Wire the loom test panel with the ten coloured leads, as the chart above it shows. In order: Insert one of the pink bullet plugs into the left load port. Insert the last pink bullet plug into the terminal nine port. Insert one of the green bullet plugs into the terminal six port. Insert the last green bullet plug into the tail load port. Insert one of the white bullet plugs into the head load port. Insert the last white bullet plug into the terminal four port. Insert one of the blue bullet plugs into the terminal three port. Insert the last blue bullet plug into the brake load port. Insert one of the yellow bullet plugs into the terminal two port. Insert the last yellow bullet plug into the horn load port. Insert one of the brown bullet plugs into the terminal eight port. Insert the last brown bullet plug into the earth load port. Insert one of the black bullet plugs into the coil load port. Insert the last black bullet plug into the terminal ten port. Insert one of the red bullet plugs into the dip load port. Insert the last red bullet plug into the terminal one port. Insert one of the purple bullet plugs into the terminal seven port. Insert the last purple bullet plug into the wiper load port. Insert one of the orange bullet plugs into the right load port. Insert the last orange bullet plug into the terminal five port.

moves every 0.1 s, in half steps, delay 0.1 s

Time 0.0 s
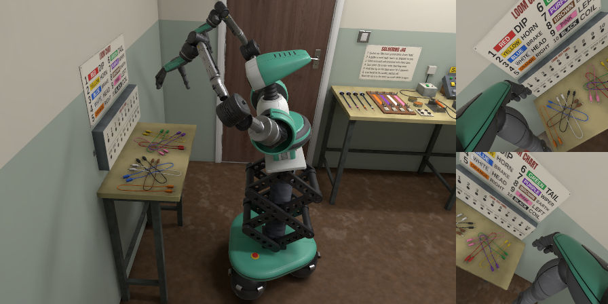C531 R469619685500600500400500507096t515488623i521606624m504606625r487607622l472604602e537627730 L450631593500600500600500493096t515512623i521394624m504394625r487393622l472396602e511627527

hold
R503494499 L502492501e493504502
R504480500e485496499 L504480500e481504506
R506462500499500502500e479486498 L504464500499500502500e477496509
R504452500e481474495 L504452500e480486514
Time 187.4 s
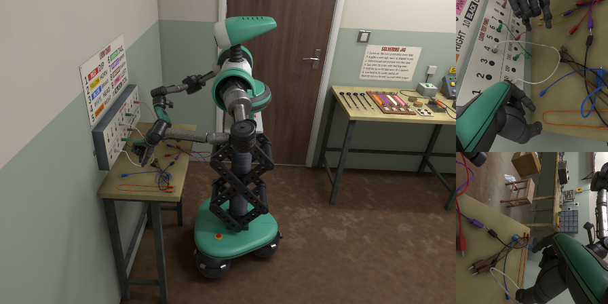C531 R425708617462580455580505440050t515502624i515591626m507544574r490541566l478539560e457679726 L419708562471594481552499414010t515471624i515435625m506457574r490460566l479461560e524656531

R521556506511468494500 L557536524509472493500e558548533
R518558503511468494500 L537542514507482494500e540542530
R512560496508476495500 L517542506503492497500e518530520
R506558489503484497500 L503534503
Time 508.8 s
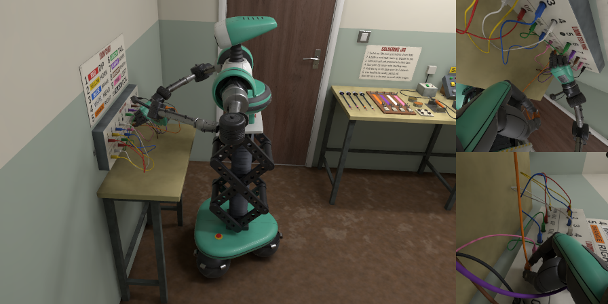C531 R389712657424565498503500400000t516535624i516556625m506545562r490543556l478542551e466671755 L433667612522497597537408489000t515464624i516442626m507455563r490457555l478459551e510645528

hold
hold
hold
hold
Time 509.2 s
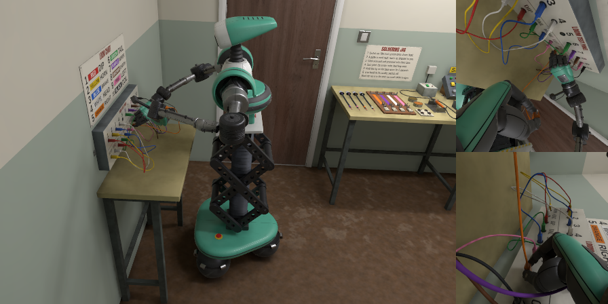C531 R389713657424565498503500400000t516535624i516556625m506545562r490543556l478542551e466671754 L433667612522497597537408489000t515464624i516442626m507455563r490457555l478459551e510645528

hold
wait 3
R502498501
R506498500
R509500499
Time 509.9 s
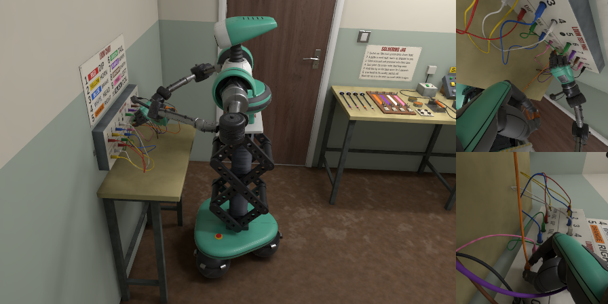C531 R389712657424565498503500400000t516535624i516556625m506545562r490543556l478542551e466671755 L433667612522497597537408489000t515464624i516442626m507455563r490457555l478459551e510645528

R509500499
hold
hold
R499500502
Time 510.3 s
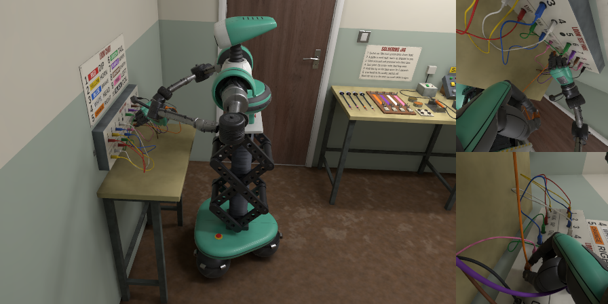C531 R390713657424565498503500400000t516535624i516556625m506545562r490543556l478542551e466671755 L433667612522497597537408489000t515464624i516442626m507455563r490457555l478459551e510645528

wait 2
R500500500
hold
R496500499
R494500500
R491498501
R491498501
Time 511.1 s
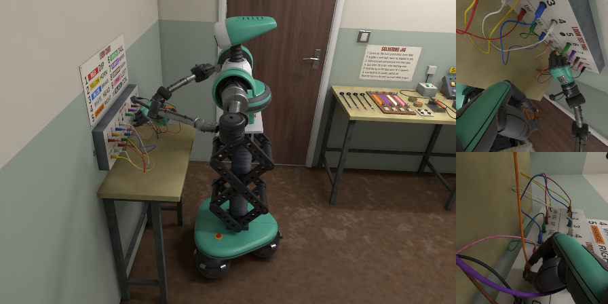C531 R389713657424565498503500400000t516535624i516556625m506545562r490543556l478542551e466671755 L433667612522497597537408489000t515464624i516442626m507455563r490457555l478459551e510645528

R492498499
R491500501
R491500501
hold
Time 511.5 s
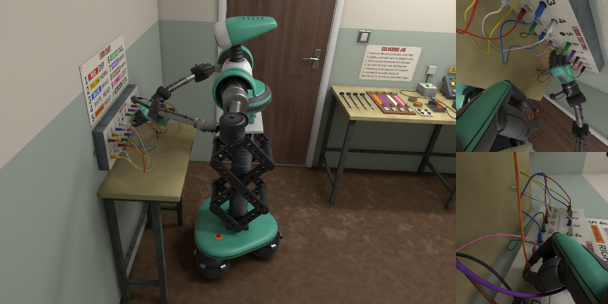C531 R389713657424565498503500400000t517535624i516556625m506545562r490543556l478542551e466671754 L433667612522497597537408489000t515464624i516442626m507455563r490457555l478459551e510645529

Lt503487496i502512496
hold
hold
hold
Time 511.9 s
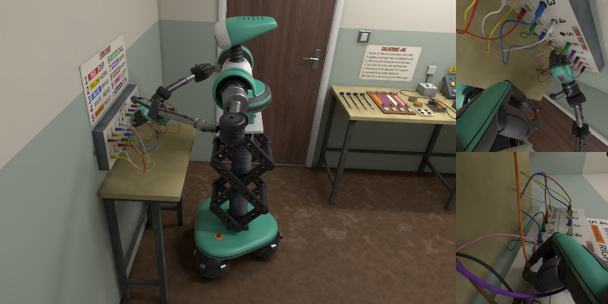C531 R388713657424565498503500400000t517535624i516556625m506545562r490543556l478542551e466671754 L433667612522497597537408489000t516464624i516442626m507455563r490457555l478459551e510645528

hold
R490498503
R489498502499500502500t502529487i506471485
R489500502499502513500
R490502503500502522500
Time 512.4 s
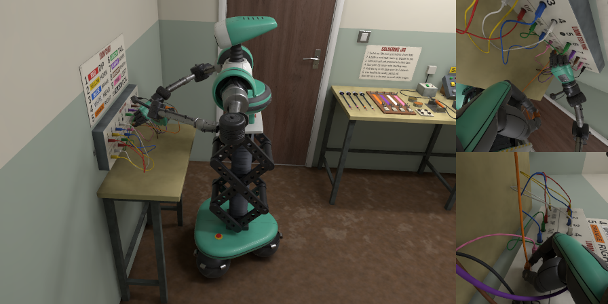C531 R388712657424565498503499400000t517535624i516556625m506545562r490543556l478542551e465671754 L433667612522497597537408489000t516464624i516442626m507455563r490457555l478459551e510645528

R492502503500504528500
R492502503499504530500
R486502503501504530500
R481500506502504529500
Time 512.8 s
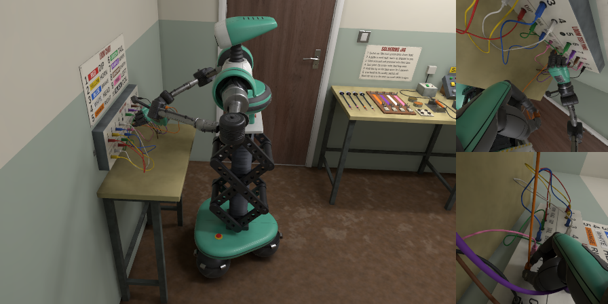C531 R387713657414551499501499400000t517536624i516556625m506545562r490543556l478542551e471679754 L433667612522497597537408489000t516464624i516442626m507455563r490457555l478459551e510645528

R476500508501502520500 Lt501488496
R469498508
R472500506
R474500507
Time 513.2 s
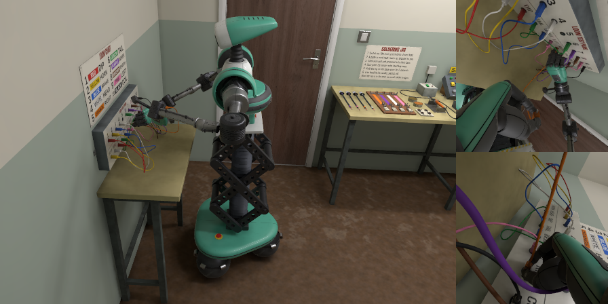C531 R386712657408539500500500400000t519536624i516556625m506545562r490543556l478542551e474684752 L434667612522497597537408489000t516464624i516442626m507455563r490457555l478459551e511645528

R473500509
hold
hold
hold
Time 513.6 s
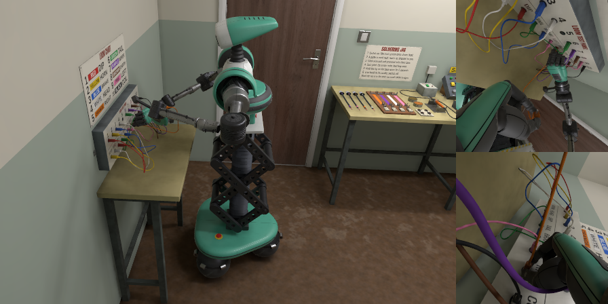C531 R385712657408539499501500400000t520536624i516556625m506545562r490543556l478542551e474684752 L434667612522497597537408489000t515464624i516442626m507455563r490457555l478459551e511645529

R485500507
R491500507t498521492i504480491m500500502r500499502l500499501
R498500506t497505498i501496497m500499507r500498506l501499503
R507498505500502500500t496495500i499507500m500499510l501497506
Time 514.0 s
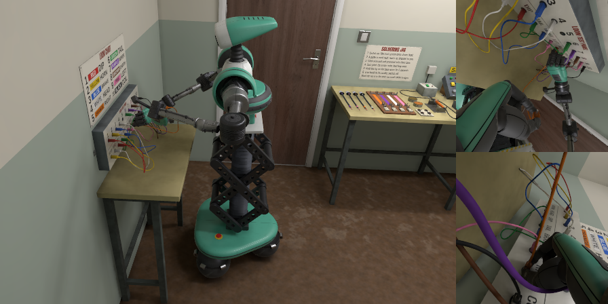C531 R385712658408539499501500400000t519536624i516556625m506545563r490543556l478542551e475684752 L433667612522497597537408489000t515464624i516442626m507455563r490457555l478459551e510645528

R523488502500502494500t496492501i499508500m500499508r500499507l501498507
R545476500499500485500t496492501i499507500m500500505
R565454499500500478500t499495500r500499503
R575434494503498475500t500499500i500501500m500500502r500500502l500500501
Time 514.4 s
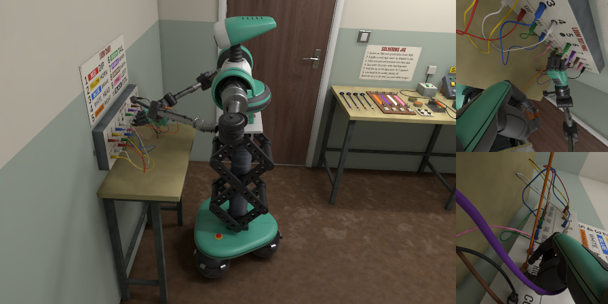C531 R390710658410544500500500400009t515530624i515564625m506544572r490541564l479539558e475682755 L433667612522497597537408489000t515464624i516442626m507455563r490457555l478459551e510645528

R574424485506492479500
R569422475510486485500
R566420467513484488500
R564418462516482491500e451446483
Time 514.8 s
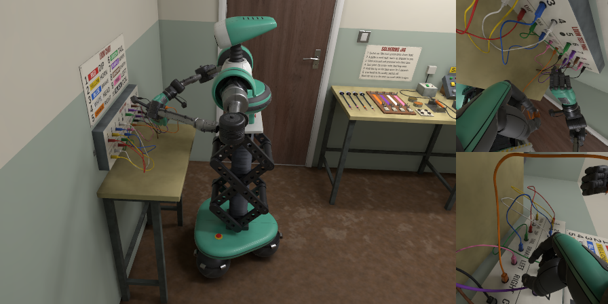C531 R406695655417556498505503400011t515528624i515565625m507544574r490541566l478539559e471673759 L433667612522497597537408489000t515464624i516442626m507455563r490457555l478459551e510645529

R564418460517480494500
R563420458517478496500
R565426454515476499500
R568432451515476501500
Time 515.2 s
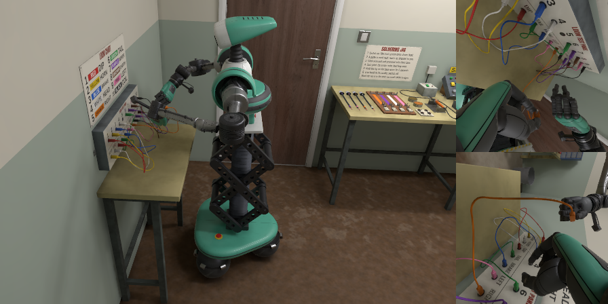C531 R419678647421560493520515403011t515528624i515565625m507544574r490541566l478539559e461662754 L433667612522497597537408489000t515464624i516442626m507455563r490457555l478459551e510645528

R571440448512474507500
R573448444511472511500
R575458439510470514500
R573466438507470515500
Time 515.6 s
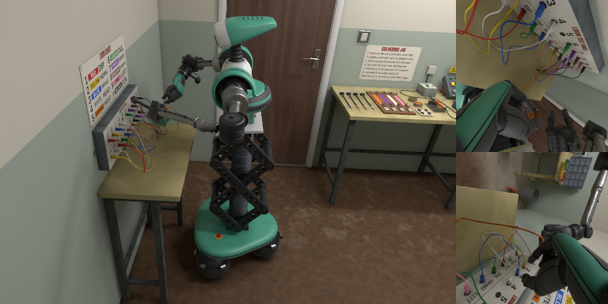C531 R434665635420558483537525411011t515528624i515565625m507544574r490541566l478539559e452654743 L433667612522497597537408489000t515464624i516442626m507455563r490457555l478459551e510645528

R559476446502474516500
R542484456499478513500
R519496467498484510500
R498506476497490507500
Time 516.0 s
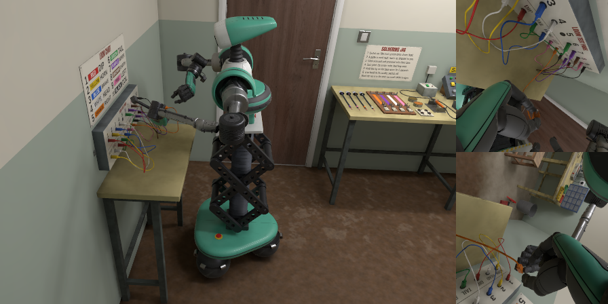C531 R447659623419549469550533420011t515528624i515565625m507544574r490541566l478539559e447649731 L433667612522497597537408489000t515464624i516442626m507455563r490457555l478459551e510645528

R487512484496496505500
R482514491497498503500
R486510497
hold
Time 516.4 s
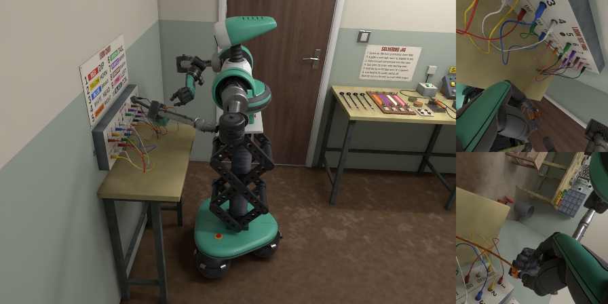C531 R445661619418545465552534422011t515528624i515565625m507544574r490541566l478539559e446651730 L433667612522497597537408489000t515464624i516442626m507455563r490457555l478459551e510645528

hold
hold
hold
R490504498
R478512496
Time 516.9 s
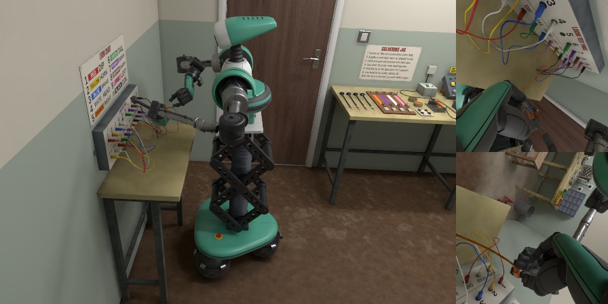C531 R444662619418545464553534422011t515528624i515565625m507544574r490541566l478539559e447651730 L433667612522497597537408489000t515464624i516442626m507455563r490457555l478459551e510645528

R472518496
R469518497502502501500
R475514497
R484508496
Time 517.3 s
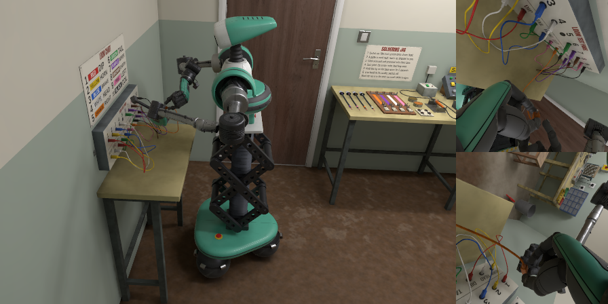C531 R438665618418545465552534422011t515528624i515565625m507544574r490541566l478539559e447653731 L433667612522497597537408489000t515464624i516442626m507455563r490457555l478459551e510645528

R493504497
hold
R498500499
Rt500503500i500498500
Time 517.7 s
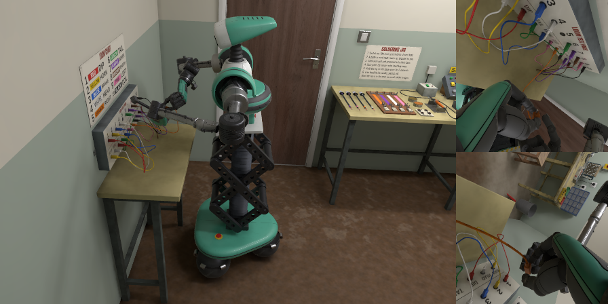C531 R437666617418545465552534422011t515528624i515565625m507544574r490541566l478539559e447653731 L433667612522497597537408489000t515464624i516442626m507455563r490457555l478459551e510645528

Rt500506500i500496500
Ri500495500
Rt500505500i500495500
Rt500505500i501495500
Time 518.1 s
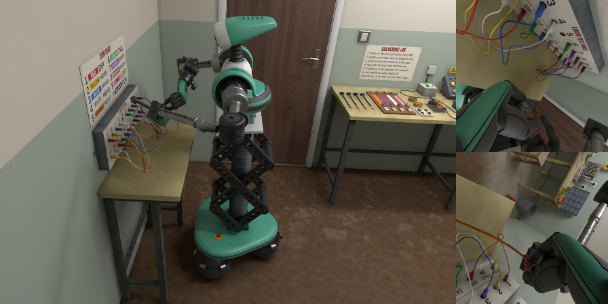C531 R437666617418545465552534422004t515534624i515561626m507544574r490541566l478539559e447653731 L433667612522497597537408489000t515464624i516442626m507455563r490457555l478459551e510645528

Rt500505500i500500499
Rt500501500i500498500 Lt500488496i502513495
Rt501510496i502488496m500500499r500500499l500500499
Rt502519492i504477492m500500497r500500497l501501498
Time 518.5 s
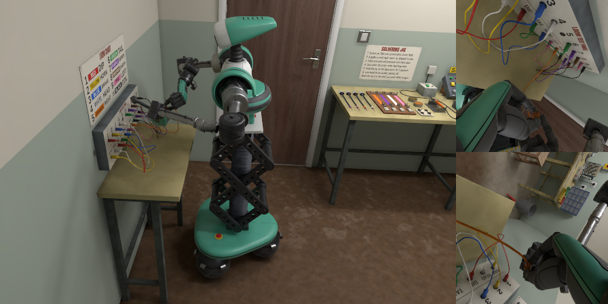C531 R437666617418545465552534422001t515536625i515561626m507544574r490541566l478539559e447653731 L433667612522497597537408489000t515464624i516442626m507455563r490457555l478459551e510645528

Rt503527487i506471486l501501497
Rt503525488m500500497r500500497
Rt503526488m500500497r500500497l501500498
Rt503525489m500500497l500500498
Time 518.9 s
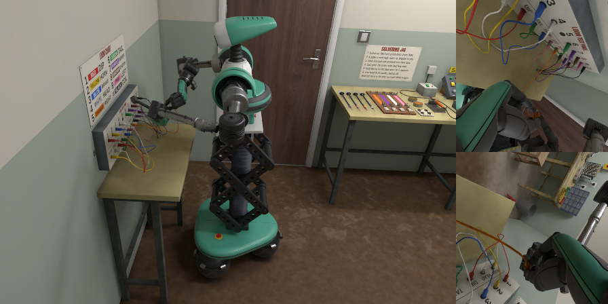C531 R437666617418545465552534422000t515538624i516559625m507544571r490541562l479540556e447653731 L433667612522497597537408489000t515464624i516442625m507455563r490457555l478459551e510645528

Rm500500497r500500497l500500498
hold
Rm500500497r500501497l500501498
hold
Lt501491497i501510497
Rm500500497r500501498l500501498 Lt500497499i500503499
Lt500501500i500499500
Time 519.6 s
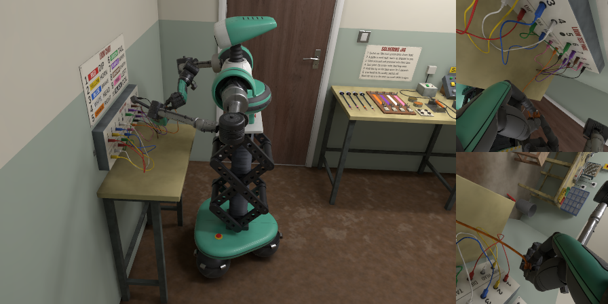C531 R437666617418545465552534422000t515538624i516558625m507544566r490541558l478541553e447653731 L433667612522497597537408489000t515464624i516442625m507455563r490457555l478459551e510645528

Lt500501500i500499500
Rm500501498r500501499 Lt500502500i500498500
Lt500502500i500498500
Lt500505500i499495500m500500502r500501501l500501501
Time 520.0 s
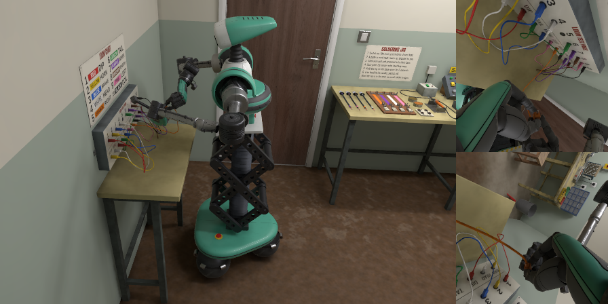C531 R437666617418545465552534422000t515538624i516558625m507545563r490542556l478542551e447653731 L433667612522497597537408489004t515466624i516440626m507455563r490457555l478459551e510645528

Lr500501502l501502503
Lm500501507r500501505l501502505
Lm500501504r500501504
L500500500m500501507r500501506
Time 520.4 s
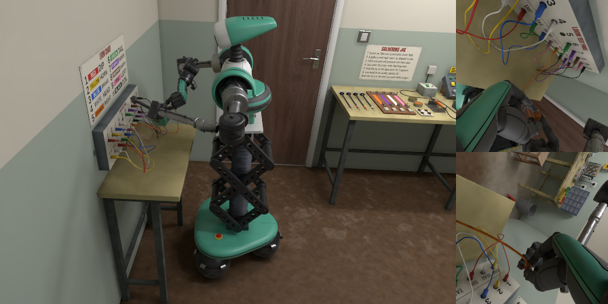C531 R437666617418545465552534422000t515538624i516558625m507545562r490543556l478542551e447653731 L433667612522497597537408489010t514471624i515435626m507456567r490458559l479461554e510645528

L498500493m500500505r500501505l500499503
L498500484m499500505r500501505l500500504
L494500472r500500502l500500503
L491500462r500500501
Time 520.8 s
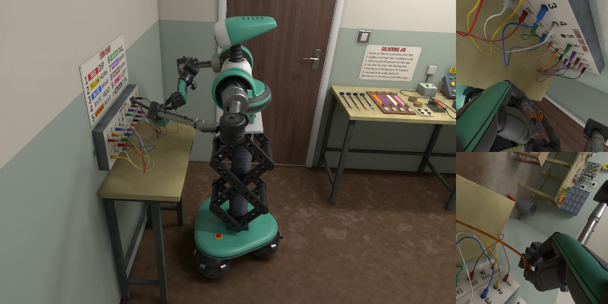C531 R437666617418545465552534422000t515538624i516558625m507545562r490543556l478542551e447653731 L433667609522497597537408489010t515471624i515435626m506457573r490460565l479461558e511646528

R498502506497506497500 L491496451
R496504511497512492500 L492492441r500500501
R492506516495516490500 L497478430
R490510520494520489500 L501466423
